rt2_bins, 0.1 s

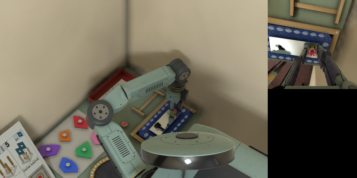R 427 -440 55, 0 0 -100, 9 -100 0, 35. Base. Camera -103 618 1559, 37 -53 -76, -81 -58 1

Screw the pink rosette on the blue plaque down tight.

0 128 128 128 129 128 167 180 128 128 128
